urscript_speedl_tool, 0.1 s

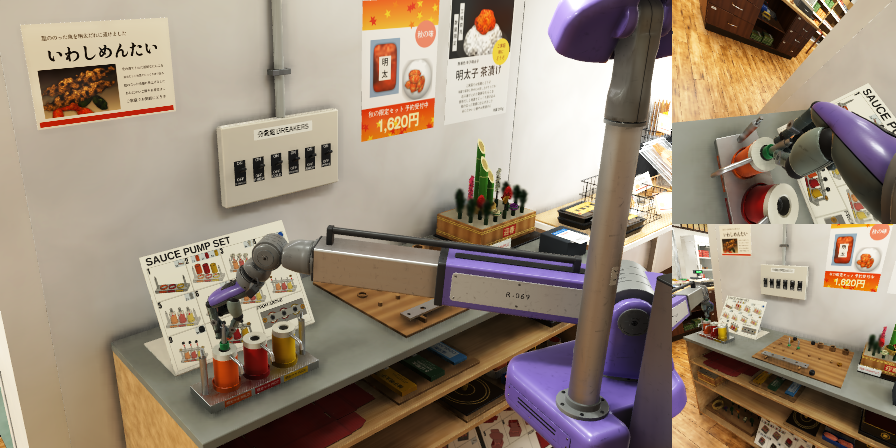R -254 767 1314, 0 100 0, -98 0 20, 0, tips 14 41 121, 24 60 122, 6 47 121, -8 29 64, -17 31 56. Base. Camera 925, 0 36 93, 100 0 0

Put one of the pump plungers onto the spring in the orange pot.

speedl(in_tool([0.002, 0.002, 0.021, 0.00, 0.00, 0.00]), a=5)
rq_move(255)
set_thumb([0.009, 0.008, 0.001])
set_index([0.000, 0.000, 0.000])
set_middle([0.000, 0.000, 0.000])
set_ring([0.000, 0.000, 0.000])
set_little([0.000, 0.000, 0.000])
set_base([0.000, 0.000, 0.00])
